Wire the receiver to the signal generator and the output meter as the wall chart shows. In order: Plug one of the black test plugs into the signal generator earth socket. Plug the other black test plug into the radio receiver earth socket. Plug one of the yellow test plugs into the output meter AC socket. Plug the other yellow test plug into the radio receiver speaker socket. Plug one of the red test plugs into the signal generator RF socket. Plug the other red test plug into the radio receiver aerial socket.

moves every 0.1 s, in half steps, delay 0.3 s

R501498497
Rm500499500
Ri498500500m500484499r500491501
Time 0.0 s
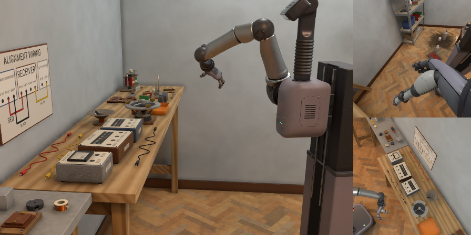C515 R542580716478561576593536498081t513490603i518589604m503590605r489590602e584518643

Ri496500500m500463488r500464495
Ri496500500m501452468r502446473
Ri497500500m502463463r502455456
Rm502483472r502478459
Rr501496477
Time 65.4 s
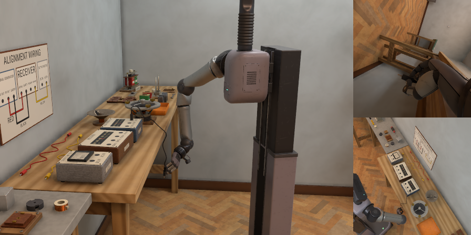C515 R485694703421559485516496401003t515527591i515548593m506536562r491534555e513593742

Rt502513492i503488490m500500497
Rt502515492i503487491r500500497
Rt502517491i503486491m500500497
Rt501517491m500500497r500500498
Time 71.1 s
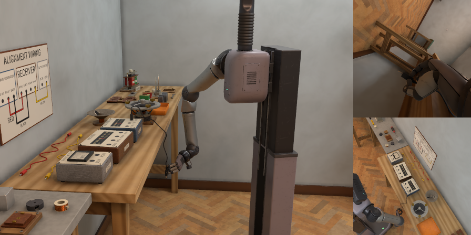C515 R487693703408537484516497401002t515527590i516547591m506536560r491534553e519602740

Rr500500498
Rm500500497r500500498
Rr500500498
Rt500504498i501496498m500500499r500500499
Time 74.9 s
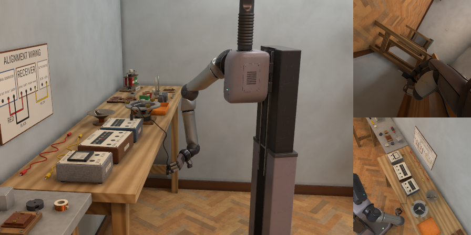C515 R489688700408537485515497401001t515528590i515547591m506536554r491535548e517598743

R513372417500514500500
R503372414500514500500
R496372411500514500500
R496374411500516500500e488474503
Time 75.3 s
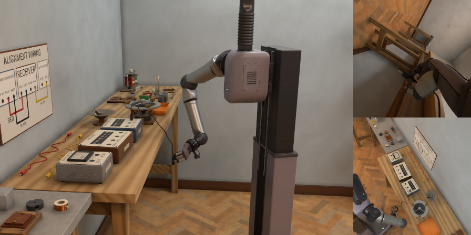C515 R495669690408537492508498400002t515528590i515547591m506537553r491536547e517587751

R492374412501516502500e481484489
R489376411501518502500e471492474
R479378411501518502500e458494458
R469382410500518500500e448494443
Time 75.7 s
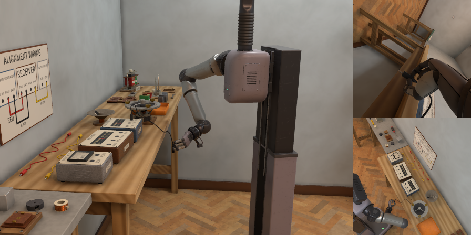C515 R494649676407538500499498400002t515528590i515547591m506537553r491536547e515582752

R455388410502518499500e442490430
R445392409502518499500
R434396412502518499500
R427400411500518500500e437452405
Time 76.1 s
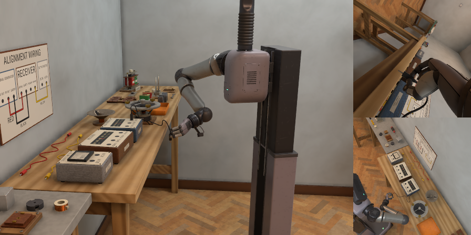C515 R489630662408537510489498401002t515528590i515547591m506537553r491536547e507581744

R423404412501518502500e436424396
R420408411501518502500e445418395
R414416410502518499500e457408394
R408426408502518499500
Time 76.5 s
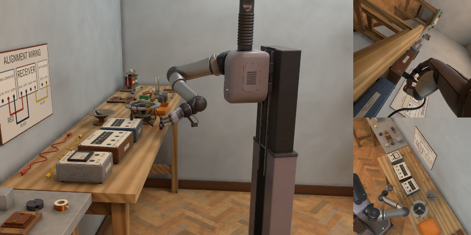C515 R478613649409537520478499402002t515528590i515547591m506537553r491536547e497574730

R398442407502516499500
R391458407500516500500e488450402
R386478410500514500500e495470402
R384492411500514500500e502486398
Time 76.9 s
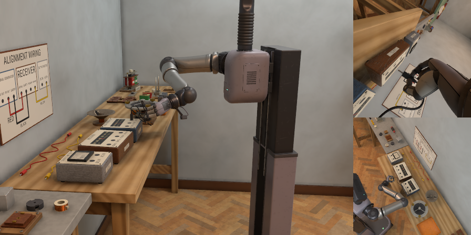C515 R463601634412537529469500405002t515528590i515547591m506537553r491536547e491561713

R392516420500512500500
R407534432500510500500
R435548452
R462552472e511540462
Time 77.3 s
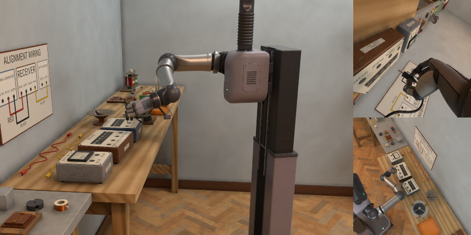C515 R445599620415537537460501408002t515528590i515547591m506537553r491536547e491558697

R483544489
R494530499
hold
hold
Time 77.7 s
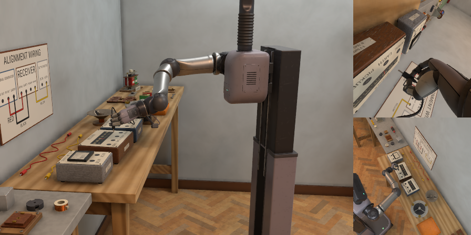C515 R436607614416537539458501409002t515528590i515547591m506537553r491536547e493564688

hold
hold
hold
hold
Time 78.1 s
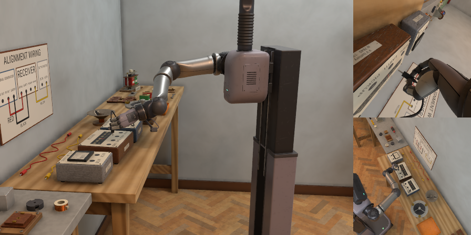C515 R436608614416537539458500409002t515528590i515547591m506537553r491536547e493565688

R503498501
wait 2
R504504502
R504512502
R505518504501500502500
R504520502
R503516501
R503512501
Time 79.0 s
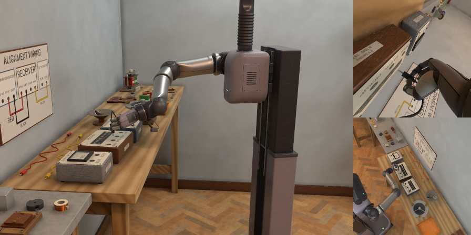C515 R436610614416537539458501409002t515528590i515547591m506537553r491536547e493565688

R503510501
R503508501
R502508499
R502506499
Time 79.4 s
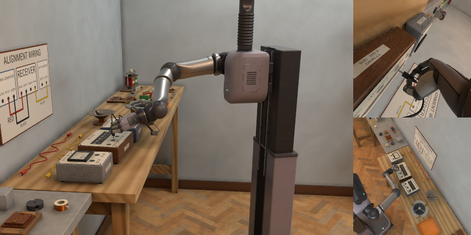C515 R436612615415536539458501409002t515528590i515547591m506537553r491536547e493567687

hold
hold
hold
R500500500
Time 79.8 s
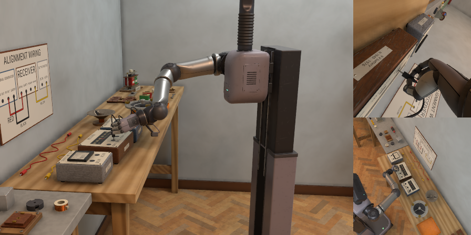C515 R437613615415536539458500409002t515528590i515547591m506537553r491536547e493567687

R500496500
R500490500
R500486500
R502482499
R503482501
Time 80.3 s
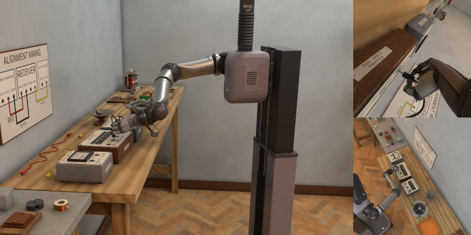C515 R436613614415536539458501409002t515528590i515547591m506537553r491536547e493567687

R503484501
hold
R502494499
R502496499t501513494i503487491m500501499
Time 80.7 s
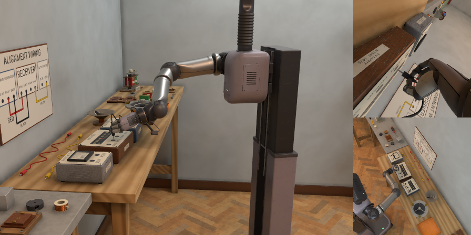C515 R436611615415536539458501409002t515528590i515547591m506537553r491536547e493565688

hold
hold
hold
hold
hold
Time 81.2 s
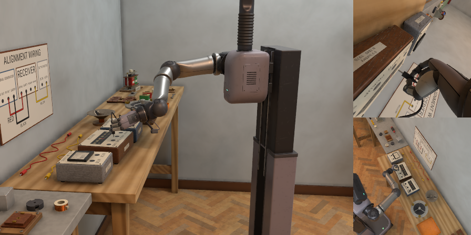C515 R436610615415536539458501409002t515528590i516547591m506538552r491536547e493565688

R499504498499500503500
R499508498
R496514498
R498514497499500503500
R499512498
R500508500e502514499
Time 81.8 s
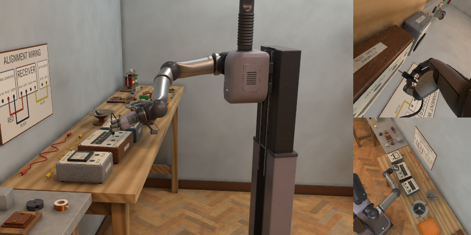C515 R436611614415536539458500409002t515528590i516547591m506538552r491536547e493566687

R500508500
R501508502
R502508499
R502506499
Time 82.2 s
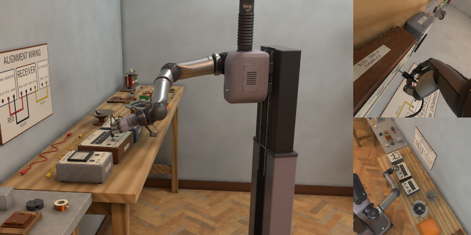C515 R436613614415535539458499409002t515528590i516547591m506538552r491536547e494567687

hold
hold
hold
hold
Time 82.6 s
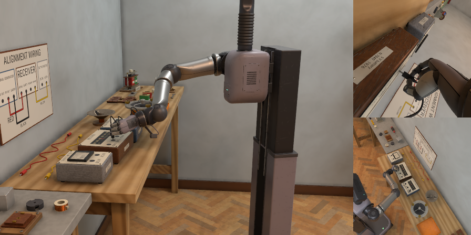C515 R436614614415535539458499409002t514528590i516547591m506538552r491536547e494568687

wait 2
R503506501t503520488i505481485m500500501
R506512501t504525483i506477479
R506516501t504526482
R504520499t504527482i506476478
R503520501
R504522499m500500499
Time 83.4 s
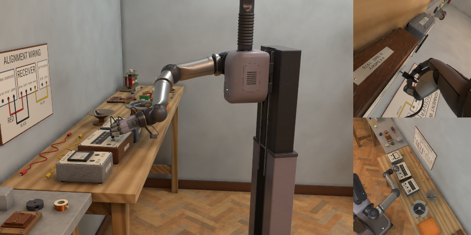C515 R436615614415535539458499409002t514528590i516547591m506538553r491536547e494569686

R503524501
R502526499i507475476
R502524499
hold
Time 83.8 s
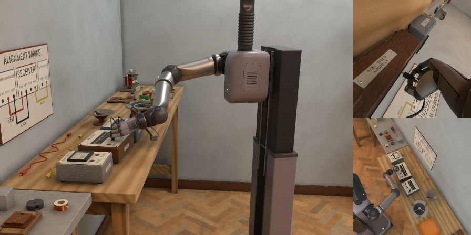C515 R436616614414534539458499409001t512530590i515548592m506538553r491536547e494570686

Rt509525481i507475477
R502514499
hold
hold
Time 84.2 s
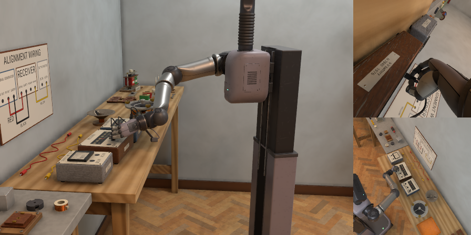C515 R436618614414534539458498409000t510530589i515548592m506538552r491536547e495570686

R502504499
R502496499t507520487i505479484
Rt502507497i502491496
R502496499t500499500i500501500
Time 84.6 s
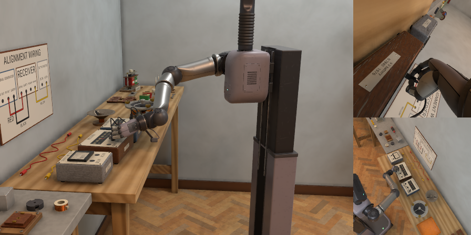C515 R436618614414534539458498409000t510530589i515548592m506538552r491536547e494570686

Rt499498500i500502500
Rt499497499i499503499
Rt499496499i499504499
Rt502495500i499506499m500499504r500499504
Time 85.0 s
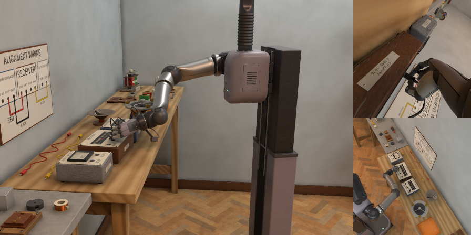C515 R436617614415535539458499409004t510528590i516550593m506538552r491536547e494570686

Rt503497501i499504500m500499505r500498505
R505496497t503497501i499504500r500498506
R521482491498502497500t503498501i500502500m500500505r500499505
R537464483494504492500m500500505e498486501
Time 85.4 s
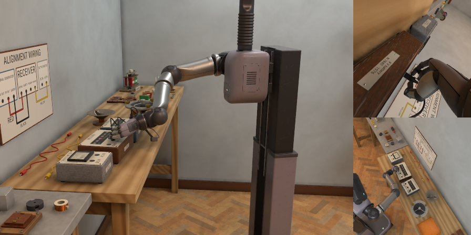C515 R436617614415535539458499409011t511523590i514555591m506537555r492535550e494570686

R538444482481508474500r500500502e494476509
R531430485470512458500m500500503e491472523
R519422492460516443500r500500501
R511420495455516436500
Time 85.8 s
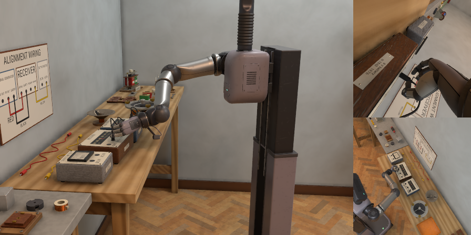C515 R440613612417540539457498410013t514521591i514557591m506537561r492534555e494568686

R506418498453518435500
R503416498453518435500
R504412499455520443500e496480519
R503408505459520453500
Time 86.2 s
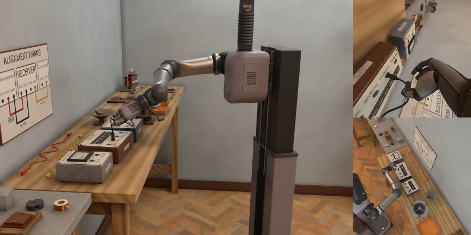C515 R443602611440573532447494415013t514521591i514557591m506537562r492534555e492562691

R492418539469526475500
R479436576478532495500
R468462612484538513500e493496591
R463480632487544520500e498506602
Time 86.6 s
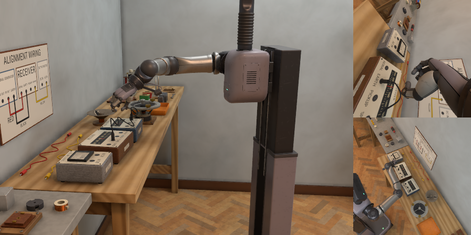C515 R444589612466592518436491424013t514521591i514557591m506537562r492534555e491558694

R459492642487546523500
R458496640488544522500
R463498625490536518500
R470500604494528513500
